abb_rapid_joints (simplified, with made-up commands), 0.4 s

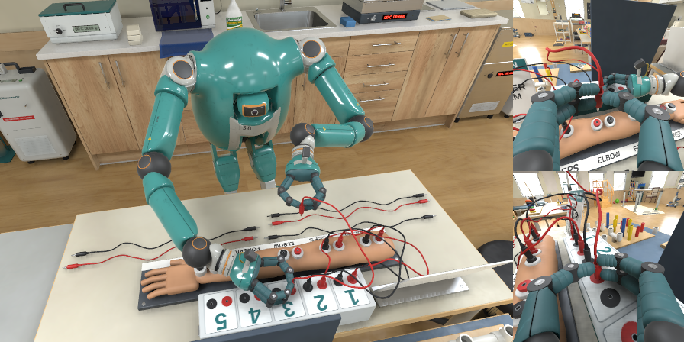R joints 71 43 -39 52 137 -38 7, 746 -134 107, 57 79 -22, 81 -58 0, 3, tips 0 -13 131, 12 6 131, -12 9 132. L joints 71 30 -47 110 0 -62 146, 618 -55 212, 88 -42 -23, -43 -90 -1, 4, tips 0 13 130, 12 -7 131, -12 -10 132. Torso joints 425. Base. Camera 1050 -325 780, -70 25 -67, 35 94 -1
T_ROB_R: MoveAbsJ [70.5,42.5,-39.4,52.4,136.6,-38.2,7.1], v10, fine, tool0;
T_ROB_R: g_MoveTo 3.1;
T_ROB_R: Set_thumb [0.0,-12.7,131.0];
T_ROB_R: Set_index [11.5,5.9,131.3];
T_ROB_R: Set_middle [-11.5,9.1,132.2];
T_ROB_L: MoveAbsJ [70.7,30.2,-46.9,109.9,0.0,-62.4,145.9], v10, fine, tool0;
T_ROB_L: g_MoveTo 3.8;
T_ROB_L: Set_thumb [0.0,12.5,130.3];
T_ROB_L: Set_index [11.5,-6.8,130.9];
T_ROB_L: Set_middle [-11.5,-10.0,131.8];
Set_torso [424.9];
Set_base [0.0,0.0,0.0];

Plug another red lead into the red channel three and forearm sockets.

T_ROB_R: MoveAbsJ [70.6,42.2,-39.4,51.8,136.2,-38.4,7.1], v20, fine, tool0;
T_ROB_R: g_MoveTo 0.0;
T_ROB_R: Set_thumb [0.0,10.2,112.9];
T_ROB_R: Set_index [11.5,-12.0,118.2];
T_ROB_R: Set_middle [-11.5,-11.9,118.2];
T_ROB_L: MoveAbsJ [70.8,30.2,-46.8,109.7,0.1,-62.3,145.8], v10, fine, tool0;
T_ROB_L: g_MoveTo 0.0;
T_ROB_L: Set_thumb [0.0,-0.4,122.2];
T_ROB_L: Set_index [11.5,3.2,124.7];
T_ROB_L: Set_middle [-11.5,2.0,124.8];
Set_base [0.2,0.0,0.0];
